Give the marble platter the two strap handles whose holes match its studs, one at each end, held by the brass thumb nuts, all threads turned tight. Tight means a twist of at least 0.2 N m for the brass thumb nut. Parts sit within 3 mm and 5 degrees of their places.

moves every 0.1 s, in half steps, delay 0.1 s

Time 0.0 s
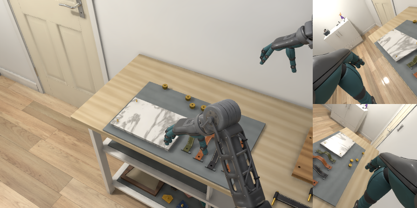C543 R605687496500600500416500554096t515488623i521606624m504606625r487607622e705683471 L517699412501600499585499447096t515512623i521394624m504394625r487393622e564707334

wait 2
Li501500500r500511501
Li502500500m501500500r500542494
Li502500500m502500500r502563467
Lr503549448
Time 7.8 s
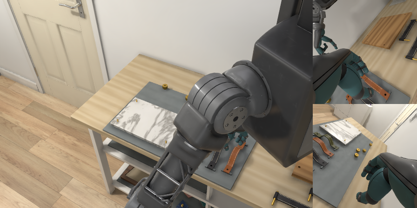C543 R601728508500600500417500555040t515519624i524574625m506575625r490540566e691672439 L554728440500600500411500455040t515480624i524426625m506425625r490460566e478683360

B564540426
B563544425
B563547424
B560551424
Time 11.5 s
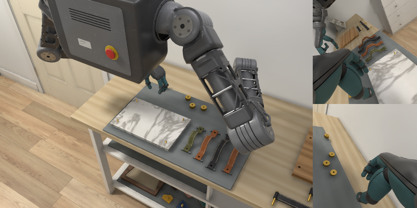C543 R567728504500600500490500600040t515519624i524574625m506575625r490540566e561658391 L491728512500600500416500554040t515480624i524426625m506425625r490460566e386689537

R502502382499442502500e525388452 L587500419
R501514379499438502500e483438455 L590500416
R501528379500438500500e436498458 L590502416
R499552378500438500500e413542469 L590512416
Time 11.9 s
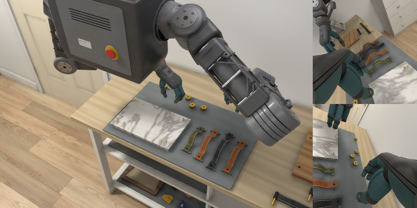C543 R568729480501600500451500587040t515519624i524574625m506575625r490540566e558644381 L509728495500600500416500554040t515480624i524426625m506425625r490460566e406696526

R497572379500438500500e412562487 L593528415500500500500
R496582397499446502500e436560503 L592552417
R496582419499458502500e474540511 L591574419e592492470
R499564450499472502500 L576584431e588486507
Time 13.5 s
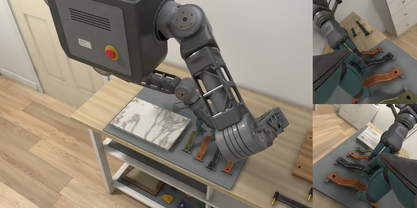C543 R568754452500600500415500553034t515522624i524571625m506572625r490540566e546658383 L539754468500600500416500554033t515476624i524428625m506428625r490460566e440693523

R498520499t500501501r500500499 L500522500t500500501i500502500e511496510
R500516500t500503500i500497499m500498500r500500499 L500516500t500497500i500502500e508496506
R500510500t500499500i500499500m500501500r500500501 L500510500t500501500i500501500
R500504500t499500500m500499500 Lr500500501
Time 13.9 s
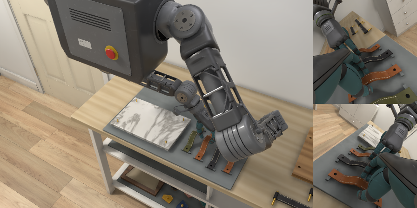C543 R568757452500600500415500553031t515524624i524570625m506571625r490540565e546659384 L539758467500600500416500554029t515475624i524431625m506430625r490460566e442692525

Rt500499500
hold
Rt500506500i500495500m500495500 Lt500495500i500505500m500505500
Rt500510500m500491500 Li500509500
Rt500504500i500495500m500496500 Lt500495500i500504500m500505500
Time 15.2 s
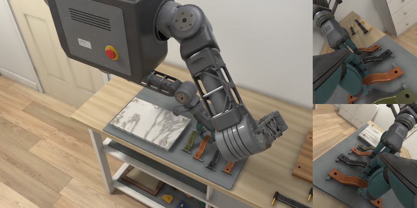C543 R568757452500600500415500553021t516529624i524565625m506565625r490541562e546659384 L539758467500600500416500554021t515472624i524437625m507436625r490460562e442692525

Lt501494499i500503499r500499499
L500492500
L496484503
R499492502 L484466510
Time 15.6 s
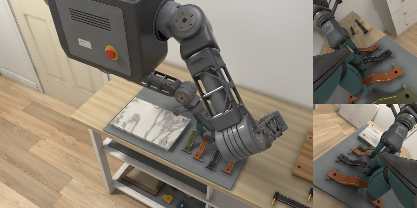C543 R568757452500600500415500553021t515529624i524565625m506565625r490541561e546659384 L539757467500600500416500554021t515472624i524437625m507436625r490459561e441692525

R494480504 L465454520
R478462513 L442450535
R457450523 L419456548
R430450540 L403468558
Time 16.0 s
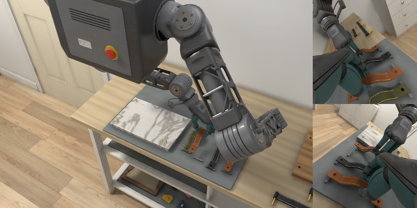C543 R565752453500600500415500553021t515529624i524565625m506565625r490541561e545656381 L530748473501600500416501554021t515472624i524437625m507436625r490459561e430694534

R407458554 L395482561499500502500
R392474562502502501500t501504499 L393494564
R386486565 L393500564
R383494566e470536514 L393502564
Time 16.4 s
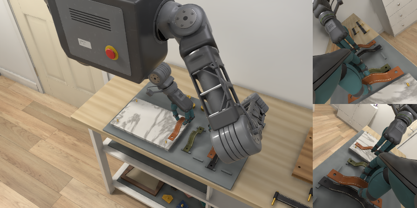C543 R546745464500600500416500554021t515529624i524565625m506565625r490541561e541657380 L509744486500600500415500553021t515472624i524437625m507436625r490459561e408691546

R385498567501500498500e465546520 L393502564
R385500567e458552526 L393500564
R390500565e455556531 L394500563t502494499
R406508555502500501500e454552533 L394500563
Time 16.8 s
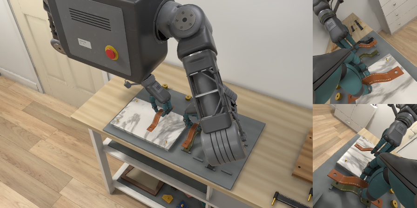C543 R522745478501600500416501554021t515529624i524565625m506565625r490541561e533667386 L486744499500600499415500553021t515472624i524437625m507436625r490459561e385680555

R426518543e458542530 L393502564499498502500
R453524526 L396502563
R475522514 L400504559
L418512550
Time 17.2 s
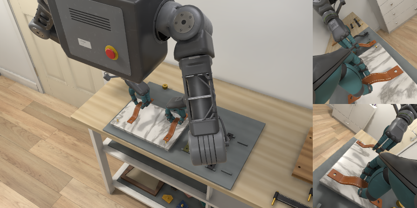C543 R509748486501600501416501554021t515529624i524565625m506565625r490541561e526674391 L464744512500600499415500553021t516472624i524437625m507436625r490459561e367662562

R498504499 L437522540
L461526523
L480522512
L494512504
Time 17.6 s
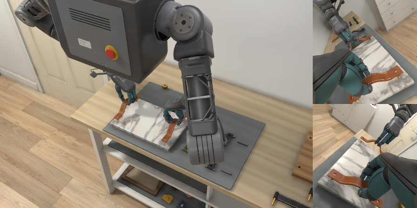C543 R508749486501600501416500554021t515529624i524565625m506565625r490541561e526674391 L453748519500600499415500553021t516472624i524437625m507436625r490459561e362654563

hold
hold
hold
L503500499502500501500
R502500501 L504500497503500499500
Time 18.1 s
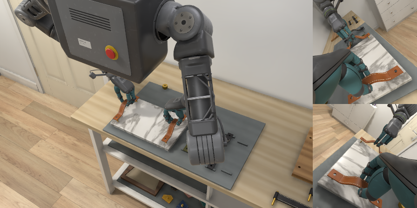C543 R508749486501600501416500554021t515529624i524565625m506565625r490541561e526674391 L452749519499600499415500553021t516472624i524437625m507436625r490459561e362655563

R502502501498498499500 L504502497
R502506501 L501506498
R500508500 L500510500
R500510500 L501512498
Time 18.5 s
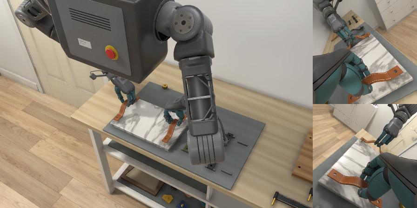C543 R509750486501600500415501553021t515529624i524565625m506565625r490541561e527675392 L453750519500600500415500553021t516472624i524437625m507436625r490459561e362656562

R500510500 L501510498
R500510500 L500508500
R500508500
hold
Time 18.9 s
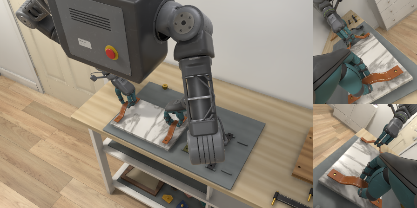C543 R509752486501600500415501553021t515529624i524565625m506565625r490541561e527675392 L453752518500600500415500553021t516472624i524437625m507436625r490459561e363657562

hold
hold
R500502500
R500506500 L500502500t500494499
R500510500 L500506500
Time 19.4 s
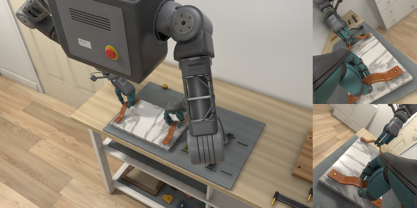C543 R509753486501600500415501553021t515529624i524565625m506565625r490541561e527675392 L453752518500600500415500553021t516472625i524437625m507436625r490459561e363657562

R500512500 L500508500
R500510500 L500510500
R500506500 L500510500
L500508500
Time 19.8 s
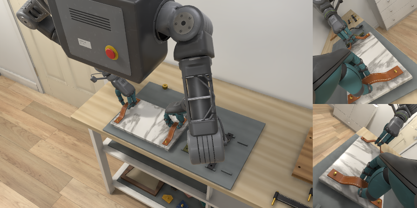C543 R509755486501600500415501553021t515529624i524565625m506565625r490541561e527676393 L453754518500600500415500553021t516472625i524437625m507436625r490459561e364658562

Rt500503500i499499500 L500504500t500495499i500502500
Rt500501500m500499500 Lt500498500i500501500m500501500
Rt500499500i500501500m500501500 Lt500501500i500499500m500499500
Rt500497500i501503500m500504500 Lt500503500i500497500m500497500
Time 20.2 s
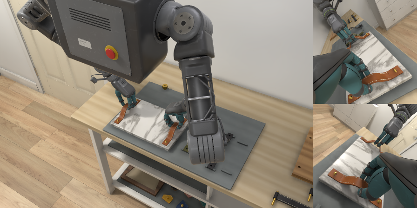C543 R509755486501600500415501553022t515528625i523565626m506565625r490541561e527676393 L453755518500600500415500553022t515473625i524436626m507436625r490459561e364658562

Rt500496500i501505500m500505500 Lt500505500i500495500m500495500
Rm500504500r500500501 Lt500505500i500494500m500494500r500501502
Ri500503500r500499503 Lt500502500r500501504
Rt500499500m500501500r500499504
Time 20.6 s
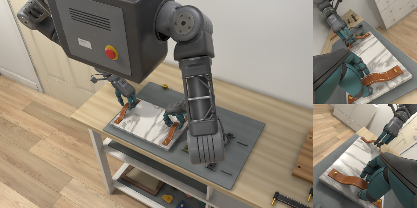C543 R509755486501600500415501553031t515524624i524570626m506570625r490541562e527676393 L453755518500600500415500553033t515478625i524430626m507430625r490460563e364658562

Rt500499500m500501500 Lr500500503
Rr500500502
hold
Rr500500501
hold
L500498500t500503500i499496500m500497500
R500492500 L500492500
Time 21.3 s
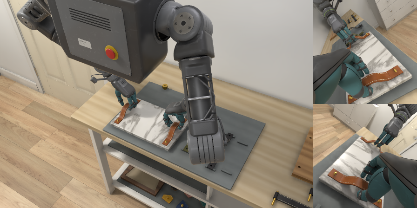C543 R509755486501600500415501553032t515523624i524571626m506571625r490540566e527676393 L453755518500600500415500553034t515478625i524429626m507429625r490460566e364658562

R500484500t500496500i499503500m500504500 L502482501i500497500
R503476504500494500500 L511468510
R506474510500486500500 L523460525
R513480527500472500500i500501500e534526535 L545466548
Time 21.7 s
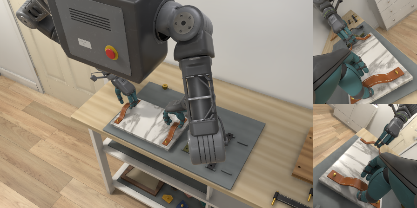C543 R509751487501600500414501551039t515520624i523573626m506574625r490540566e529676393 L454750519500600500415500553039t515480625i524426626m507426625r490460566e363656563

R520492540500458500500 L564478569
R529500553500444500500 L582488585e559510543
R534500560497432501500 L591494594
R536500566497426501500 L595500596
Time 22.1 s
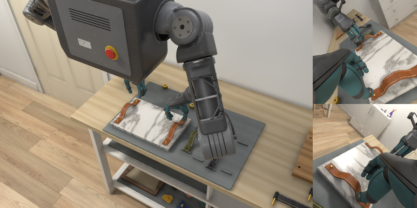C543 R513750495501600501402501521040t515520624i523574626m506575625r490540566e541685410 L468746534500600500415500553040t515480625i524426626m507426625r490460566e374657571

R536500566499424502500e553536628 L592506597
R534500565499426502500e540524628 L589520593
R534500565500426500500e534514627 L583536588
R536500566500426500500e535500626 L569548571
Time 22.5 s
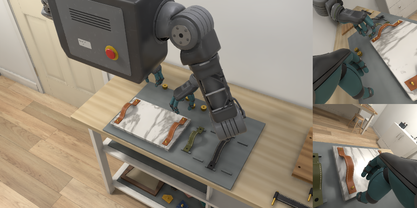C543 R520750509500600500405500467040t515520624i523574626m506575625r490540566e551690437 L487749553499600500415499553040t515480625i524426626m507426625r490460566e391662577

R534502565500426500500e547484627 L551554551
R533510562500428500500e555466625 L528544528
R533520558500434500500e547458619 L512530513
R526532545500448500500e521468591 L501514503
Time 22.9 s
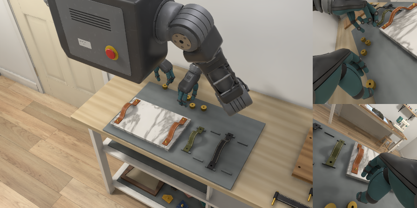C543 R527751522500600500435500424040t515520624i523574626m506575625r490540566e561685462 L496759563499600500415500553040t515480625i524426626m507426625r490460566e400666577

R517542533500464500500 L498506499
R509538518500480500500
R504524509500490500500
R502512501
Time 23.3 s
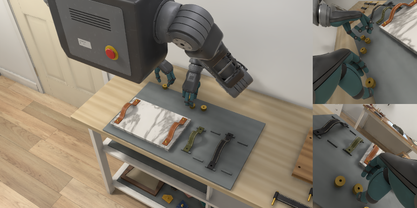C543 R531758528500600499454499411040t515520624i523574626m506575625r490540566e559683472 L496760563499600500415499553040t515480625i524426626m507426625r490460566e400667576

hold
hold
hold
hold
Le493514487
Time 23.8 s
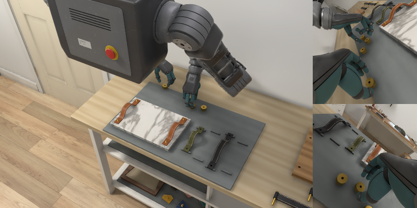C543 R531759528500600500455500411040t515520624i523574626m506575625r490540566e559683472 L496760563499600500415499553040t515480625i524426626m507426625r490460566e400667576

Le487528473
L499500497498500499500e485536463
Le486534461
Le489534461
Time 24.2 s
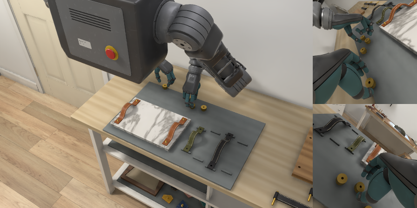C543 R531759528500600500454500411040t515520624i523574626m506575625r490540566e559683472 L496760563500600499415500553040t515480625i524426626m507426625r490460566e398673570

L500502500e491536460
Le495536457
Le496530460
hold
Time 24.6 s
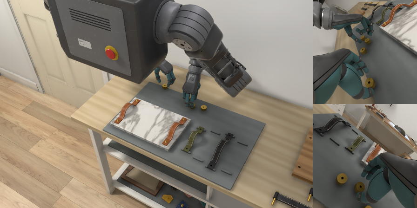C543 R531759528500600500455500411040t515520624i523574626m506575625r490540566e559683472 L496760563500600499415500553040t515480625i524426626m507426625r490460566e396680562

hold
hold
R499502502 L499502502
R499506502t500504500i500496500m500495500 L501506503t500496500i500505500m500504500
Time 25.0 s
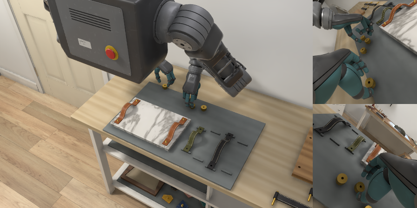C543 R531759528500600500454500411040t515520624i523574626m506575625r490540566e559683472 L496760563500600500415500553040t515480625i524426626m507426625r490460566e396680561

R499512502i500498500m500498500 L501514503t500493499i500503499m500502499r500500499
R500518500i500497500m500496500 L502518501t500497500i500503500m500503500r500500501
R500520500t501504499i500497499 L501522498t500495499i500502500m500502500r500500499
R500520500t501500500i500499500m500500501 L499520497t500501500i500499500m500499500r500500501
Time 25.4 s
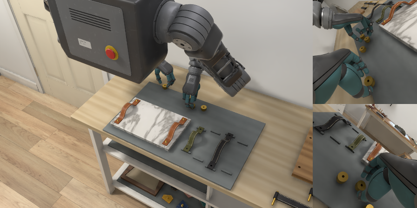C543 R530762528500600500454500411032t515523624i523571626m506571625r490540566e558683473 L496763563500600500415500553031t515476624i524429625m507429625r490460566e398681560

R500516500t500499500m500499500 L500516500i500501500m500501500
R500510500t500499501 L500510500
Ri500499500 Li500501500m500501500
Ri500499500
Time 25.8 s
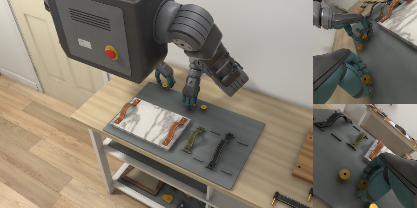C543 R530765528500600500454499411031t515523625i524570626m506570625r490540566e557684473 L496766563500600500415500553031t515476624i524430625m507430625r490460566e399682559

R500500500t500506500i500495500m500495500 Lt500495500i500505500m500505500
Rt500507500i500495500
Rt500507500i500494500m500495500 Li500505500m500505500
Rt500505500i500494500m500501500 Lt500496500i500505500m500499500
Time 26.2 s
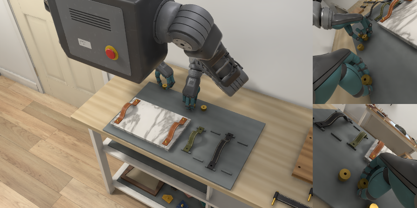C543 R530765528500600500454500411022t515528625i524566626m506566626r490540566e557684473 L496766563500600500415500553023t515472624i524435625m507434625r490460566e399682559

Rt500504498i500498499m500498499 Lt500498499i500501499m500501499r500500499
Rt500507498i499498499m500496499r500500498 Lt500495499i499501499m500503499r500500497
Rt501505498i499499499m500496499r500500497 Lm500503499
Rm500497499r500500497 Li499502500r500500497
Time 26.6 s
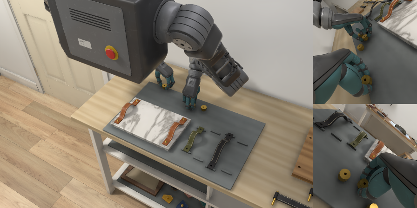C543 R530765528500600500454500411020t515529625i524565626m506565626r490541565e557684473 L496766563500600500415500553021t515472624i524436625m507435625r490460564e399682559

Rr500500497 Lr500500497
Rt500505499m500498499r500501498
Lr500499498
Lt500495499r500499498
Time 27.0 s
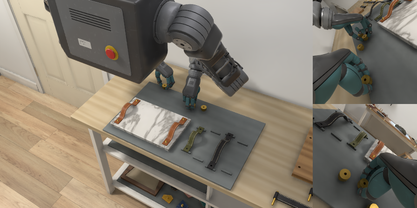C543 R530765528500600500454500411021t515529624i523565625m506566625r490541561e557684473 L496766563500600500415500553021t515471624i523436625m507435625r490459561e399682559

R500492500 L500494500
R498480495500498500500i500497499m500497499r500500499 L496486498502498501500i500503499
R489462478500492500500 L487470491502492501500m499503499
R479450458500484500500 L473458477500484500500
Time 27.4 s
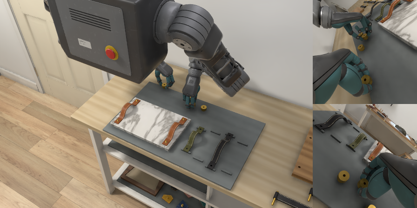C543 R530761527500600500457500410021t515529624i524565625m506565625r490541560e559683471 L496763563500600501414499551021t515471624i524436625m506435625r490459560e396681560

R465450428500474500500t500506499e544486457 L451452459498470499500
R457458408500468500500e554474465 L435454447498460499500e399480460
R457476408499468502500r500500499e542478470 L420466432500450500500
R463494423499472502500 L415480425500446500500
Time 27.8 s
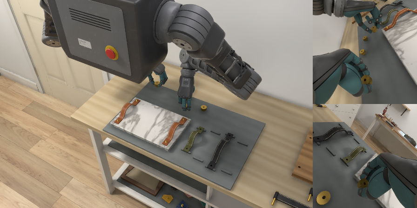C543 R522752510500600501476501403020t515529625i524565625m506565625r490541560e567680463 L483754553500600500404500527021t515471624i524436625m506435625r490459559e377677552

R476508450499482502500 L411492423498444499500
R487514473497490501500 L418498431500448500500
L433504443500456500500
L449508456500466500500e457484417
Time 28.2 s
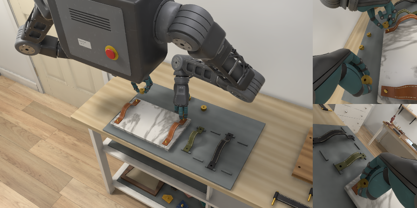C543 R518754503500600500485500401020t515530625i524565625m506565625r490541559e568681461 L467752538500600500400500490021t515471624i524436625m506435625r490459559e359673532

L466514474500480500500
R501500503 L484514487500490500500
L495510497
hold
